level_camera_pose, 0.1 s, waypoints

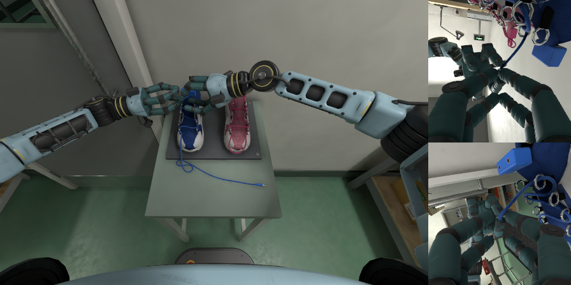R -75 360 396, -88 44 16, 40 89 -22, 14, tips 18 -15 131, 19 15 131, -19 16 131, -19 -15 131. L -112 359 410, 97 -11 20, -18 13 97, 0, tips 19 6 132, 19 -9 132, -19 -7 131, -19 6 132. Base. Head 0 55. Camera 1371, 0 83 56, 100 0 0
R481590349412544516540589478014t500500500i500500500m500500500r500500500 L472590352597489520482513597000t500500500i500500500m500500500r500500500 B500500500 E500500

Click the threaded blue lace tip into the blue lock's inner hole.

R481590349411542516539589477008t500505500i500495500m500495500r500505500 L472590352597490520481513597000t500496498i500508497m500507497r500493497 E500499
